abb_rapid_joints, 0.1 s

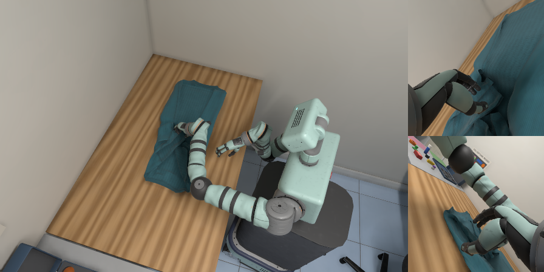R joints 34 -4 -28 144 53 -133 55, 387 12 952, 29 23 -93, 72 58 37, 48, tips 12 9 104, 18 70 105, 3 70 105. L joints 87 23 -65 75 63 -84 87, 638 -47 870, 9 -2 -100, -98 18 -9, 27, tips 13 -20 104, 18 -59 105, 3 -59 105. Torso joints 177. Base. Camera 239 652 2061, 21 -52 -83, -90 -44 5
T_ROB_R: MoveAbsJ [34.4,-4.5,-28.1,144.4,53.1,-132.9,55.1], vmax, fine, tool0;
T_ROB_R: g_MoveTo 47.7;
T_ROB_R: Set_thumb [12.3,9.4,104.3];
T_ROB_R: Set_index [18.2,69.8,105.2];
T_ROB_R: Set_middle [3.1,69.7,105.4];
T_ROB_L: MoveAbsJ [87.2,22.8,-65.0,74.9,63.3,-83.7,87.0], vmax, fine, tool0;
T_ROB_L: g_MoveTo 26.6;
T_ROB_L: Set_thumb [12.9,-19.8,104.2];
T_ROB_L: Set_index [17.6,-58.8,104.9];
T_ROB_L: Set_middle [3.2,-59.3,104.7];
Set_torso [177.3];
Set_base [0.0,0.0,0.0];

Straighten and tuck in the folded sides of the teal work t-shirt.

T_ROB_R: g_MoveTo 48.0;
T_ROB_R: Set_thumb [12.4,9.3,104.3];
T_ROB_R: Set_index [18.1,70.0,105.2];
T_ROB_R: Set_middle [3.1,69.1,105.4];
T_ROB_L: MoveAbsJ [86.6,22.3,-65.4,74.2,62.3,-82.8,86.8], vmax, fine, tool0;
T_ROB_L: g_MoveTo 27.7;
T_ROB_L: Set_thumb [13.1,-19.3,104.2];
T_ROB_L: Set_index [17.6,-59.8,104.9];
